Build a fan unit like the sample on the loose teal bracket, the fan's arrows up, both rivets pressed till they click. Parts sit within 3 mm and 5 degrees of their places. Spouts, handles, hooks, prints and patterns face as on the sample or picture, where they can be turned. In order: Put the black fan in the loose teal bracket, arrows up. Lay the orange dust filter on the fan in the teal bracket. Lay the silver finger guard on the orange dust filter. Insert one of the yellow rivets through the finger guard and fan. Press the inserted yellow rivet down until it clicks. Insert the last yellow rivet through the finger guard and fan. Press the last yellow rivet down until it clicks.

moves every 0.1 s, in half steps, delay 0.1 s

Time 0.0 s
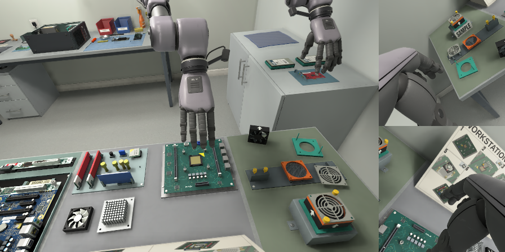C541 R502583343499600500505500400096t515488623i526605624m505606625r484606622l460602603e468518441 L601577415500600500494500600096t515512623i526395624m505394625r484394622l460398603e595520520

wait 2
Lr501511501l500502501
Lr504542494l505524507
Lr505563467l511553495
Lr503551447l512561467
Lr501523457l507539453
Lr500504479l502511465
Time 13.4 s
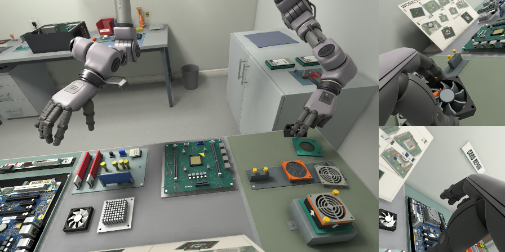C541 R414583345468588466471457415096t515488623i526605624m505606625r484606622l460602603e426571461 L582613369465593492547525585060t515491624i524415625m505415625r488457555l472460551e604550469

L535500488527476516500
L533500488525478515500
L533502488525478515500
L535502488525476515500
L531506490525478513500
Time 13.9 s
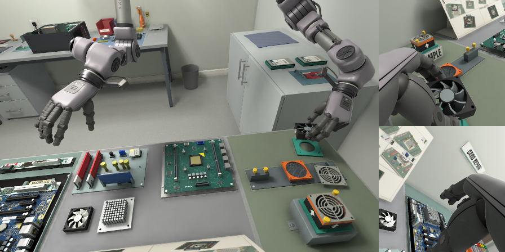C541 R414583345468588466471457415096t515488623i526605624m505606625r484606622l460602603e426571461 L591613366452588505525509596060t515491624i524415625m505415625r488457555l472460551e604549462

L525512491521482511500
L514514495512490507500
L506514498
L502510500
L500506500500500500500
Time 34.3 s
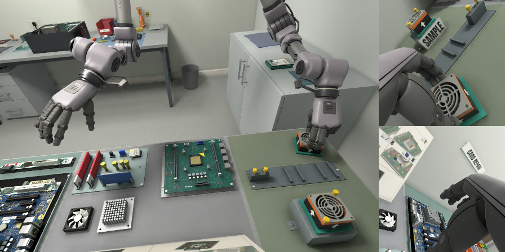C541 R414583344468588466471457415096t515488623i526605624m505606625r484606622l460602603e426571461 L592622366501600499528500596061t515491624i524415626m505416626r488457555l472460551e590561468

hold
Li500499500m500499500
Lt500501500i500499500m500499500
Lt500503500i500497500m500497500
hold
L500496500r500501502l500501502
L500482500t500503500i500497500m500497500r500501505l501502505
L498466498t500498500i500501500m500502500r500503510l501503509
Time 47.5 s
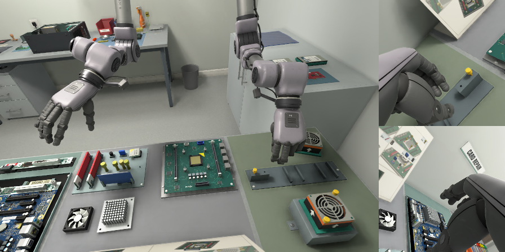C541 R414583345468588466471457415096t515488623i526605624m505606625r484606622l460602603e426571461 L548613340500600499521501598020t515471624i522436625m505436625r489460566l473462559e545568443

L445508475500508500500
L471510488500504500500
hold
L498502500
hold
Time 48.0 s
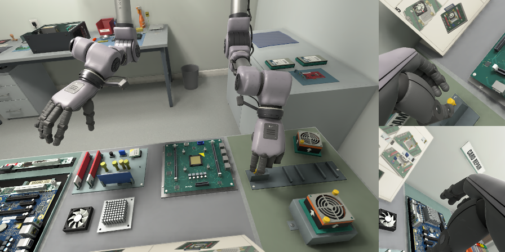C541 R414583345468588466471457415096t515488623i526605624m505606625r484606622l460602603e426571461 L537614335500600500527500596020t515471624i522436625m505436625r489460566l473462559e540566439

hold
hold
L502510500t500498500i500501500m500501500
L502520500t501496499i500502500
L502524500t500499500i500501500
L500522498
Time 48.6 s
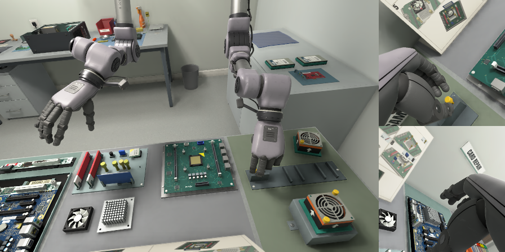C541 R414583345468588466471457415096t515488623i526605624m505606625r484606622l460602603e426571461 L538617336500600500527500596016t515469624i522437625m505437625r489460566l473462559e540566439

L500514500t500501500
hold
hold
Lt500499500i500502500m500501500
Lt500496500i500505500m500504500
L500502500m500504500
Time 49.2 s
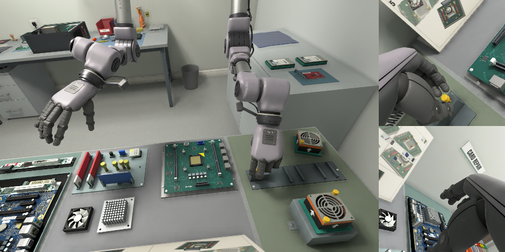C541 R414583345468588466471457415096t515488623i526605624m505606625r484606622l460602603e426571461 L538619336500600499527500596016t515469624i522438625m505437625r489460566l473462559e540566439

Lt500496500i500505500m500504500
Lt500497500i500505500m500505500
Lt500497500i500505500
Lt500496500i499506500m500505500
Lt500499500i500502500m500501500
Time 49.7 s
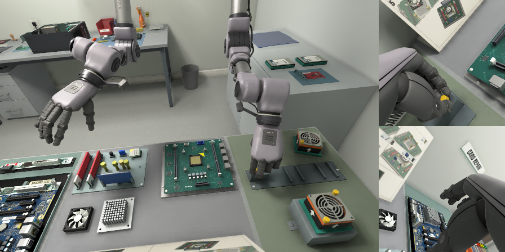C541 R414583345468588466471457415096t515488623i526605624m505606625r484606622l460602603e426571461 L538619336500600499527500596005t515465624i521445626m505444625r489460566l473462559e540566439

Lt501493498i500504498m500503498r500500499l500500499
Lt501487495i500506497m500505497r500500497l500500497
Lt502483493i499508496m500507496
Lr500500497
Li499510496m500508496r500500497l500500498
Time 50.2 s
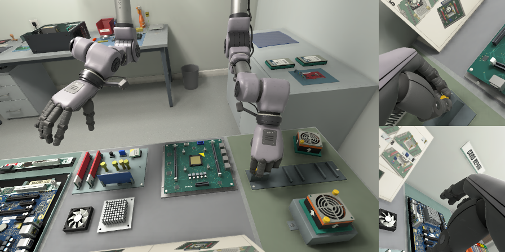C541 R414583345468588466471457415096t515488623i526605624m505606625r484606622l460602603e426571461 L538619336500600499527500596002t515463624i521446625m505445625r489460564l473462557e540566439

Lt501485495l500500498
Lr500500497l500500498
L500498500i499509497r500499497l500500498
L500484500
L500466500r500499498l500499498
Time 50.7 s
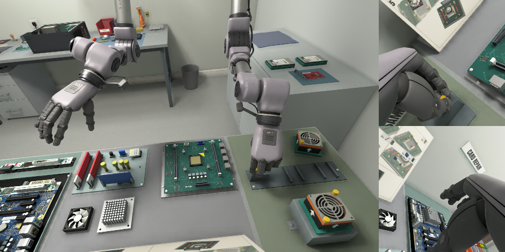C541 R414583345468588466471457415096t515488623i526605624m505606625r484606622l460602603e426571461 L538619336500600500527500596002t515463624i521447625m505445625r488459559l473462554e540566439

L500452500
L504444500r500499498l500499498
L518446509502498500500
L535456520500492500500
L562476536500486502500r500499499l500499499
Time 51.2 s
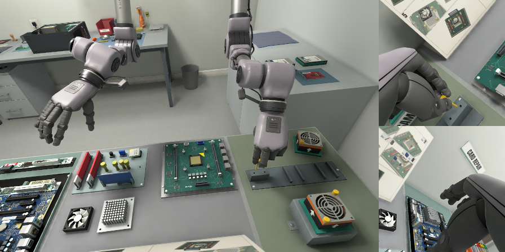C541 R414583344468588466471457415096t515488623i526605624m505606625r484606622l460602603e426571461 L540606337500600500526500597002t515463624i521447626m505445625r488458556l473461551e542567440

L581492547500480502500
L593500551498478500500
L593500551498478500500
L595502554498478502500
L593502553498478502500
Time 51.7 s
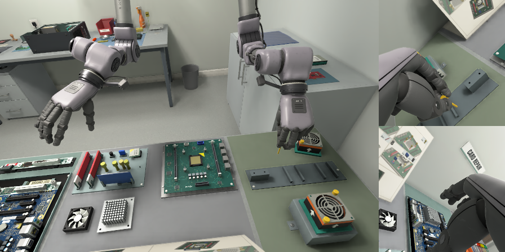C541 R414583345468588466471457415096t515488623i526605624m505606625r484606622l460602603e426571461 L559604348500600498510502600002t515463624i521447626m505445625r488457555l472460551e557570452

L595502554498478500500
L593500553498478500500
L593500551500478500500
L593500551500478500500
L585500547498480500500
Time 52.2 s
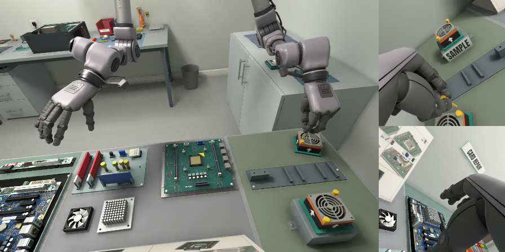C541 R414583345468588466471457415096t515488623i526605624m505606625r484606622l460602603e426571461 L586605363500600497488503599002t515463624i521447626m505445625r488457555l472460551e586564471

L576502544498482500500
L554508533498488500500
L533514520500492500500
L516516509
L504512502
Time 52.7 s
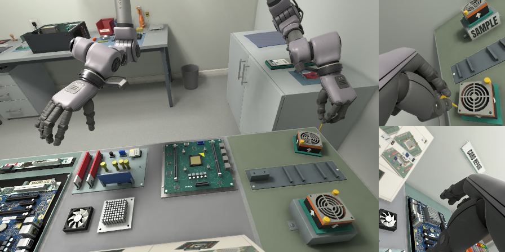C541 R414583345468588466471457415096t515488623i526605624m505606625r484606622l460602603e426571461 L601606371500600495476504597002t515463624i521447626m505445625r488457555l472460551e598555479

L502510500500500500500
L500506500
hold
hold
L500502498
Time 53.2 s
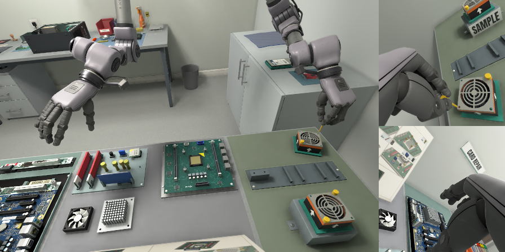C541 R414583345468588466471457415096t515488623i526605624m505606625r484606622l460602603e426571461 L601608371500600495476504597002t515463624i521447626m505445625r488457555l472460551e598556479

L498506498
L496508498
L498510500500500498500
L500510500
L500512500
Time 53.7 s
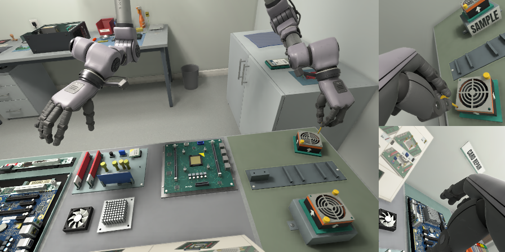C541 R414583345468588466471457415096t515488623i526605624m505606625r484606622l460602603e426571461 L601610371501600495476505597002t515463624i521447626m505445625r488457555l472460551e596557479

L500512500
L500512500t500485494m500507497
L500512500
L500510500
L500510500
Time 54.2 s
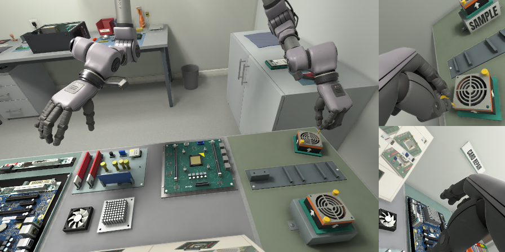C541 R414583345468588466471457415096t515488623i526605624m505606625r484606622l460602603e426571461 L601613371501600496476505597002t514462624i521447626m505445625r488457555l472460551e593559479

L500512500
L500512500t501490497i500507497m500505498
L500510500
L500510500
L500510500
